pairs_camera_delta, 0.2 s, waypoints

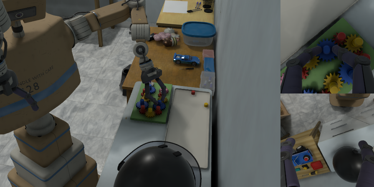R -324 71 738, 0 80 60, 56 -50 66, 126, tips 0 -74 146, 0 74 147. L 82 29 1295, 34 92 19, -77 39 -51, 20, tips 0 18 146, 0 -19 146. Base. Camera 856, 0 -80 -60

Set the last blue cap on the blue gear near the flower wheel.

R: position x=+0 y=+0 z=+0 rotation rx=+0.0 ry=+0.1 rz=-0.1 | L: position x=+2 y=-3 z=-2 rotation rx=+0.0 ry=+0.0 rz=+0.0 grip=+9 thumb thumb_x=+0 thumb_y=+5 thumb_z=+0 index index_x=+0 index_y=-5 index_z=+0 | base forward=+0 left=+0 turn_left=+0.0
